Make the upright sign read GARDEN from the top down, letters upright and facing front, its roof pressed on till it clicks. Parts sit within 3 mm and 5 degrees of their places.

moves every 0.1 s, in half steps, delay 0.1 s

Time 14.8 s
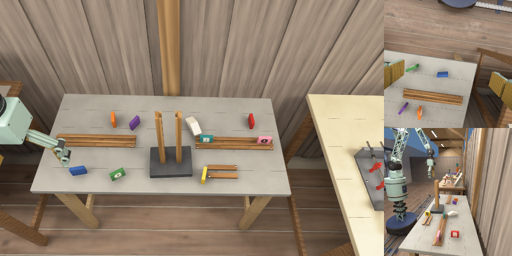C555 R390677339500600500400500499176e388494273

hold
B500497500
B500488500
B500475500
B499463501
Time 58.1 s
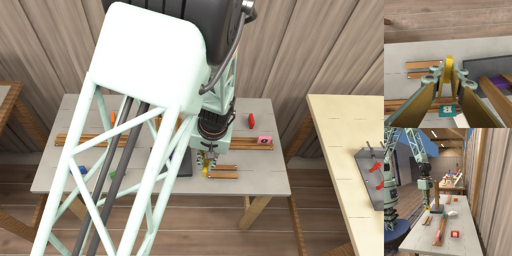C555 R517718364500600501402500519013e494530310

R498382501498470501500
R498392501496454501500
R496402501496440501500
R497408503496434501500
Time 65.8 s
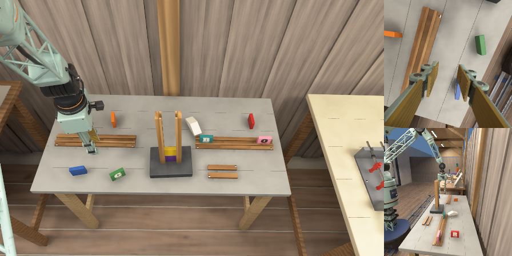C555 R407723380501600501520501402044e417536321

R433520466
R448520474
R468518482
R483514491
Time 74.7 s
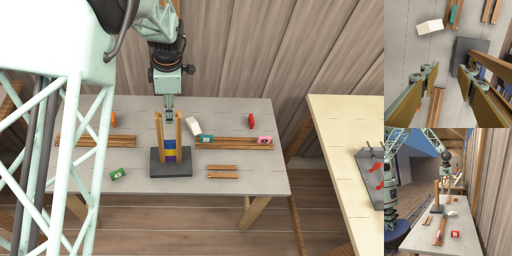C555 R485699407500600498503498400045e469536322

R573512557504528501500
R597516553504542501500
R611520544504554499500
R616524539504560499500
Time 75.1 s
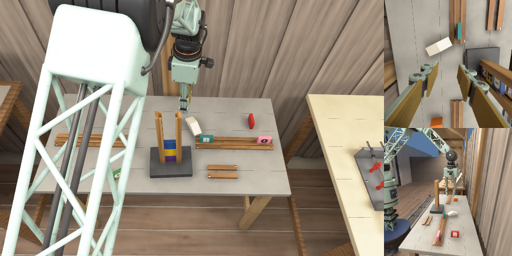C555 R504702419499600498474498403045e480547328

R618526532505564496500
R621530529503564497500
R620534525503564497500
R621536522503564497500
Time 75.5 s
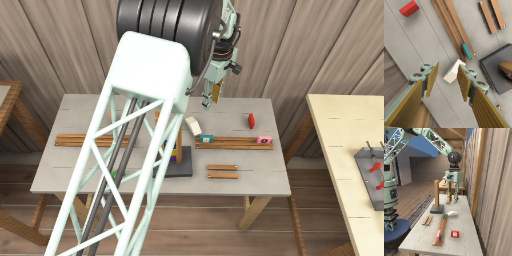C555 R530708425499600498432498427045e496561332

R618536519503564497500
R618540519503564495500
R613542516503560495500
R606542514503556497500
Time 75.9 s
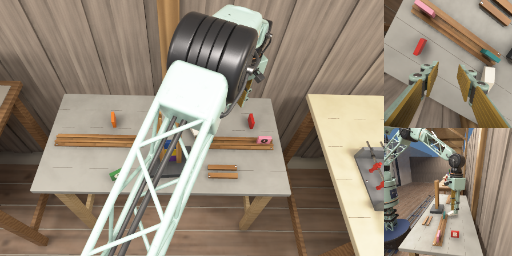C555 R555715429499600498406498467045e511579335

R595542511503544497500
R584542510503530495500
R569540509503518495500
R554536507503510497500
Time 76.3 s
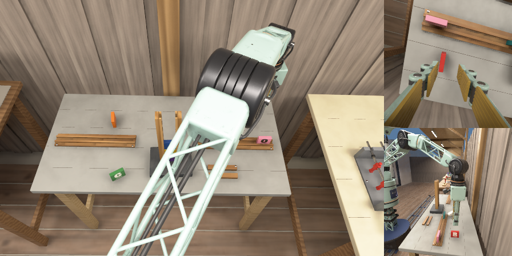C555 R573724431498600498400498492045e522596336

R535528504
R519522501
R506510500503500495500
hold
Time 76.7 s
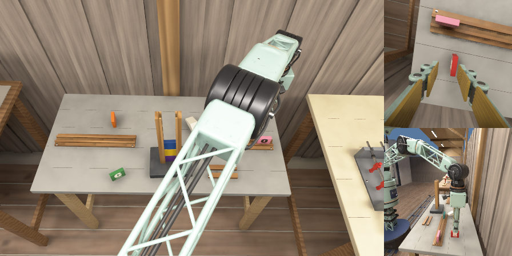C555 R578729432499600500400499493045e524602336

hold
hold
R490506501
R481514499
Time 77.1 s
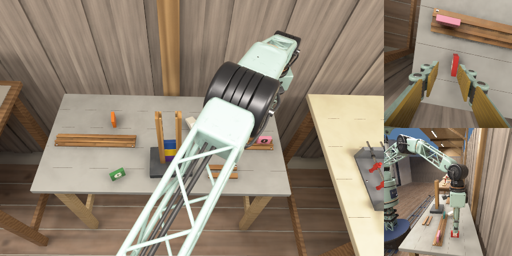C555 R577729432500600500400500493045e523600336

R479530498
R483542499
R489544499
R496538499500498500460
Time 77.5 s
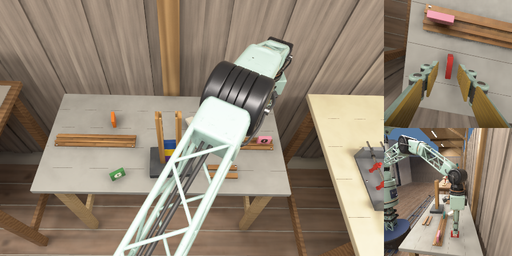C555 R573737432500600500400500493045e522603338

R498524501500498500460
R498514501500500500460
R500506500500500500460
hold
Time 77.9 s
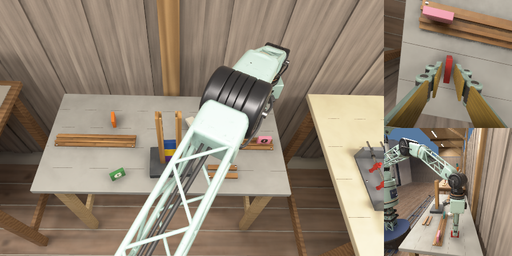C555 R573741432500600499400500493014e522606338

hold
hold
hold
R500488500
R500470500
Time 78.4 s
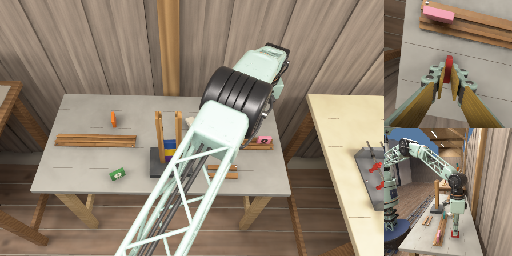C555 R573740432500600500400500493013e522605338

R493442496
R483420491500498500500
R468400482500488500500
R457388475499478502500
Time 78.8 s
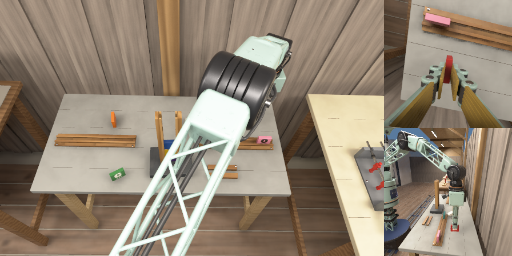C555 R570724430501600502401501489013e519588335

R447388468497466503500
R439392464494456502500
R432396462494452502500
R430400460494448502500
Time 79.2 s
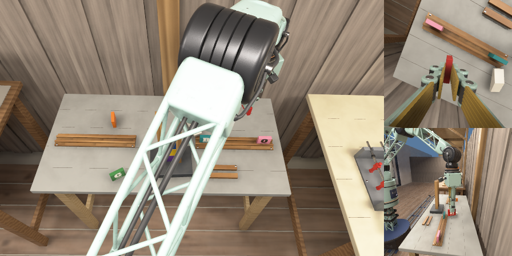C555 R559703423502600502407502463013e512567329

R427404457495448504500
R422408456495448504500
R419410453493448504500
R415414452492448502500
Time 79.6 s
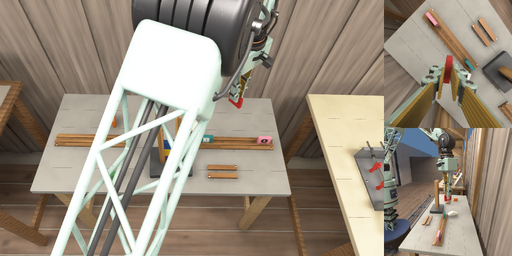C555 R540680412501600502432503427013e497538315

R414420450494448502500
R409424448495446504500
R407430446495446504500
R404438445495448504500
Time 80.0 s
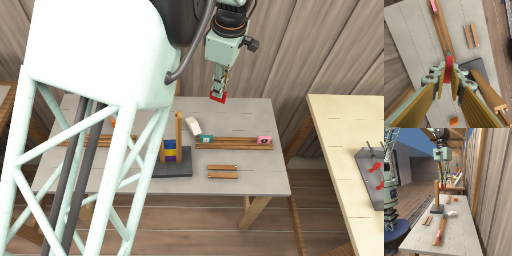C555 R520663401501600502467503406013e484520303

R400446444494450502500
R399456442494454502500
R402470446495466504500
R412482449495478504500
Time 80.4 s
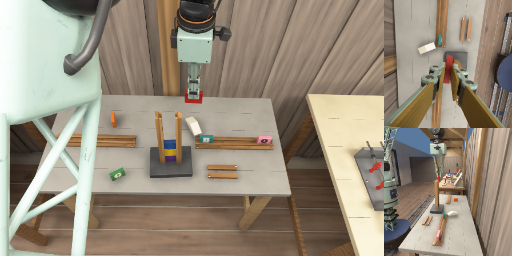C555 R498653388502600502499502400013e471507290

R427494459495486504500
R440502468
R460504478
R478504488
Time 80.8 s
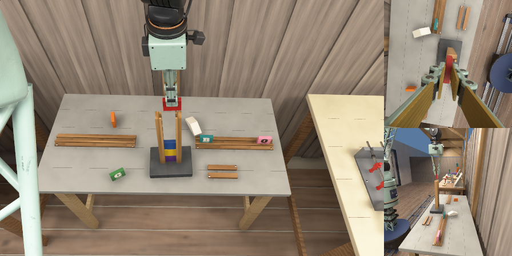C555 R485653381502600501505501400013e464502284

R490502495
R498502499499498502500
hold
hold
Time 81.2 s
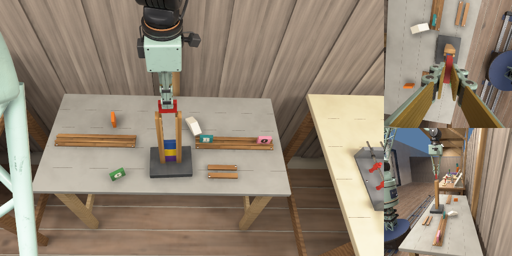C555 R484653380500600500506500400013e464502284

R498510501
R500520500
R501526502
R500530500
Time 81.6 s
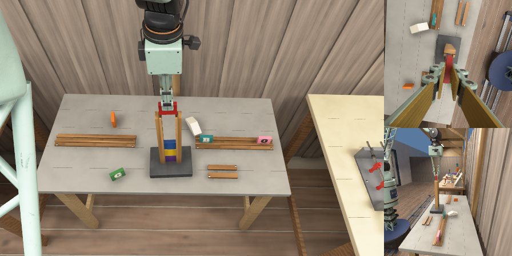C555 R484657380500600500506500400013e465503286

R500538500
R500546500
R500562500
R500580500
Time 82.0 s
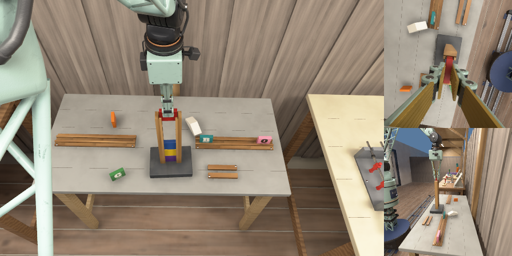C555 R484667380500600499506499400013e466507292

R501590502
R500586500
R500578500
R500568500
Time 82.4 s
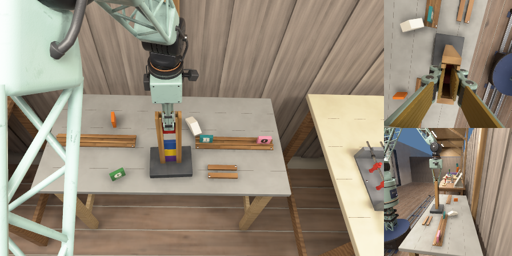C555 R484686380500600499506499400013e468515302

R500552500
R500540500
R499526498
R500516500500500500532
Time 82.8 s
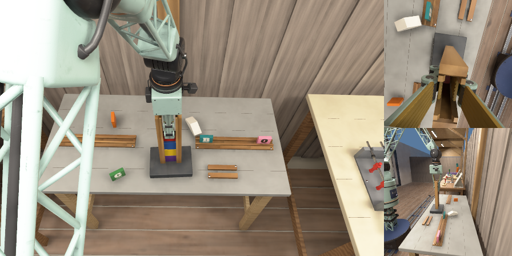C555 R484696380500600500506500400013e469520307

R500508500
hold
hold
hold
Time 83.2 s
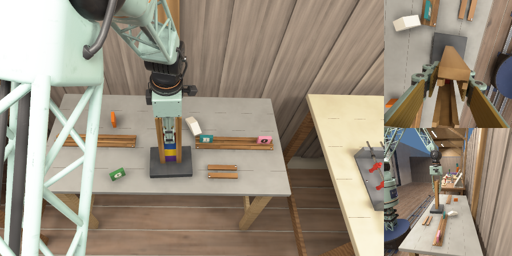C555 R484697380500600500506500400045e469521308

hold
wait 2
R499488502
R500472506
R498460521
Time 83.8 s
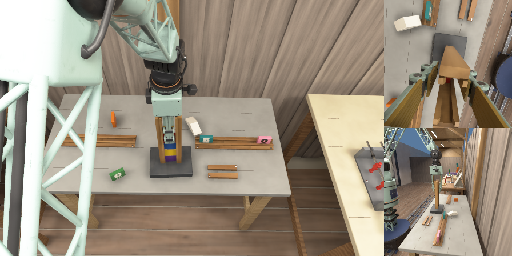C555 R484694381500600500506500400045e469519306

R498460542
R495472575
R494484598
R490498601500502500500
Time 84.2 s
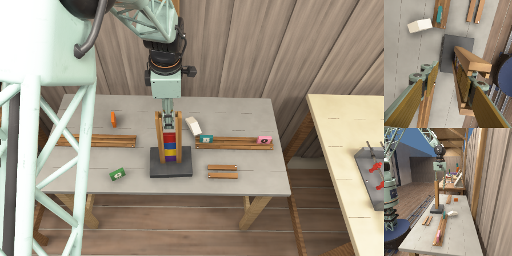C555 R483687395500600499506499400045e467523310

R484502588502504499500
R460508577504516499500
R434520567504530499500
R415530557504548499500
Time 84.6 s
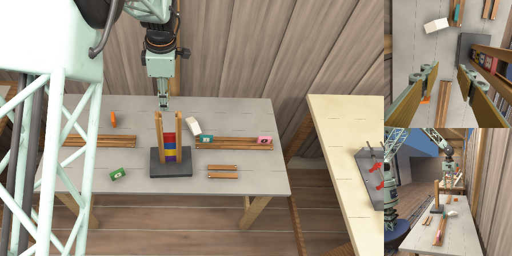C555 R475689413500600498493498400045e462533321

R406538549504560499500
R401546540504566501500
R401550533504568501500
R405554530504568501500
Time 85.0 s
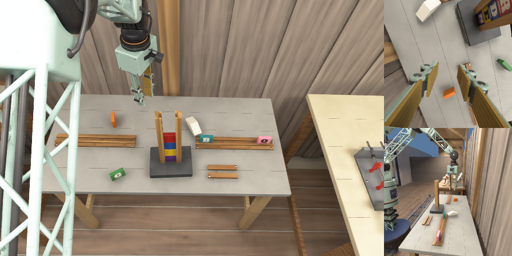C555 R454698422501600499447499415045e450542329

R405560526502568501500
R407566523502568501500
R409568523502568501500
R416568519504560501500
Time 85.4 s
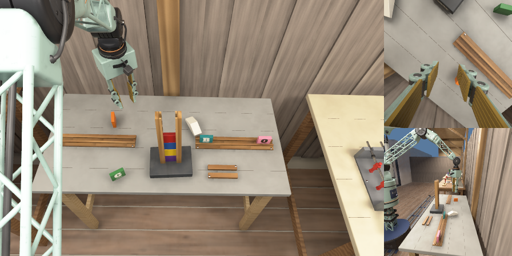C555 R434711427501600498412500453045e438553336

R427568515504550501500
R441562511503534503500
R453558510503520503500
R468546505503510503500
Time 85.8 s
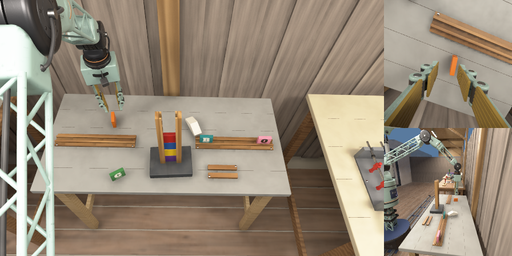C555 R420725430501600499402501480045e430564342

R484532503
R496518501
hold
hold
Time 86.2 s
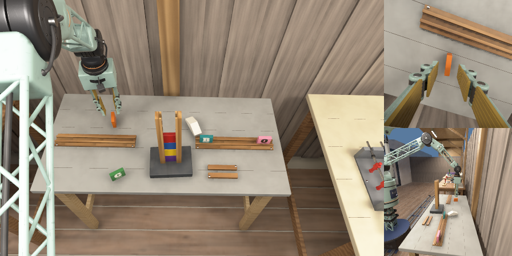C555 R418730430500600500402500481045e428567343

R500500500
R500510500
R500520500
R500532500
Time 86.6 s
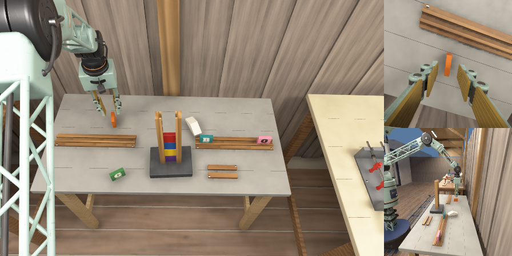C555 R418731430500600500402500481045e429568343

R500540500
R500538500
R500528500502500499460
R500516500502500499460
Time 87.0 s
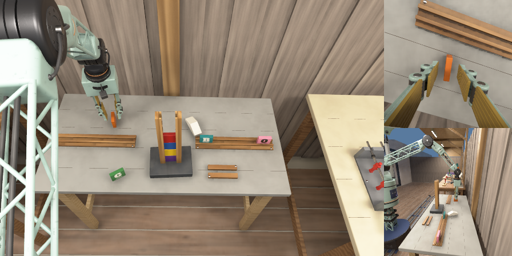C555 R418739430500600500402500481044e428573346

R500512500500500500460
R500506500500500500467
hold
hold
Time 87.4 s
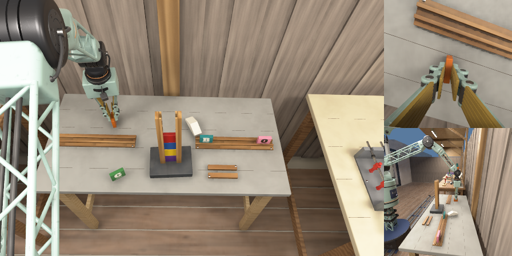C555 R418741430500600500402500481013e428574346

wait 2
R500488500
R502470499
R505442496
R512420490498504501500
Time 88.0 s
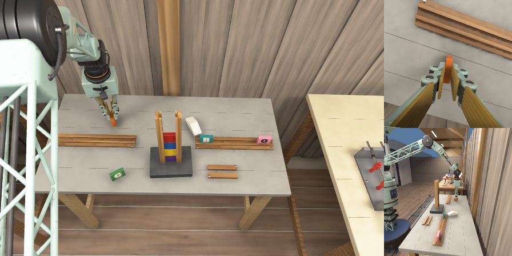C555 R418736430500600501402500481013e429569344

R523398481498516501500
R534388475498530501500
R543386469496546499500
R547388463494558500500
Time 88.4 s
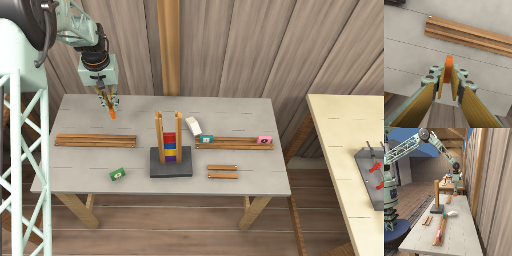C555 R424714426500600502400500498013e434550334

R553392459494562500500
R558392456496564499500
R561398453496564499500
R564400450496564499500
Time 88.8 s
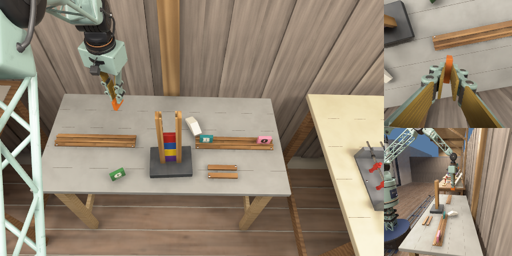C555 R436690417500600502410499544013e441531320

R568404448494566500500
R571408445494566500500
R577414444496564499500
R580420441496564499500
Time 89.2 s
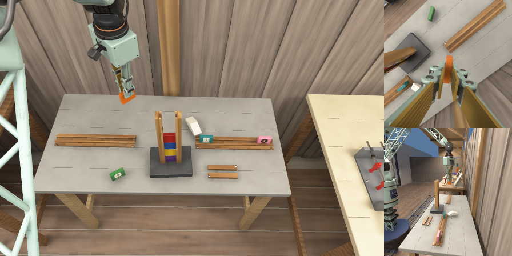C555 R451669405499600502442498582013e450516305

R582430438496562499500
R583442436496556499500
R582456438495544497500
R579472441495530497500
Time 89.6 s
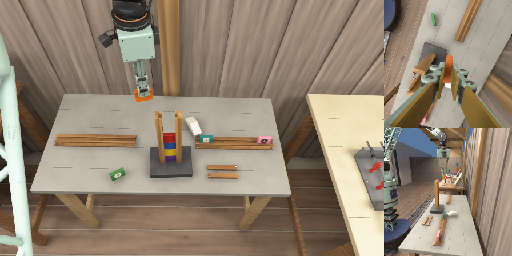C555 R469655392499600502483498598013e458505290

R567490451495518497500
R555498459496508499500
R538504472
R522504483497502497500
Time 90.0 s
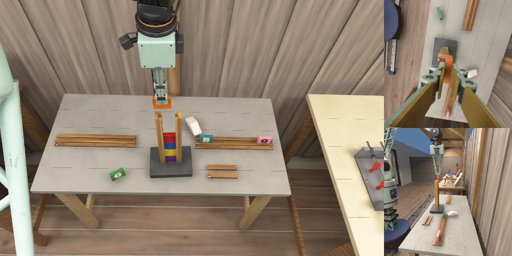C555 R482653381499600501494499600013e464502284

R510504493
hold
hold
hold
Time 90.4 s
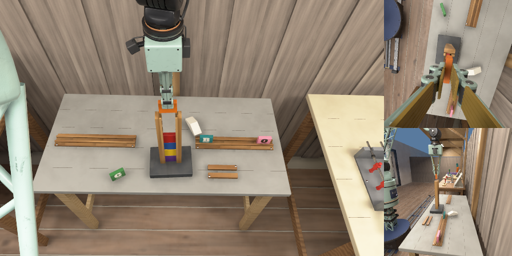C555 R484653380500600500495500600013e464502284

R499508498
R499518498
R500526500
R500530500
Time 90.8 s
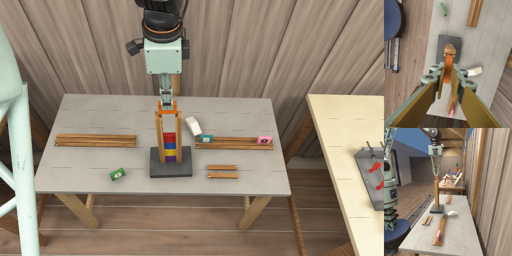C555 R484656380500600500495500600013e464503286

R500536500
R500542500
R500558500
R500570500
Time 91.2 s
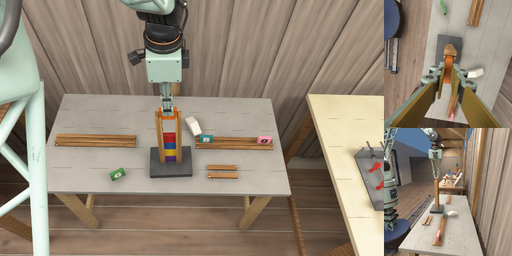C555 R484664380500600500495500600013e465507291

R500572500
R500562500
R500552500
R500540500
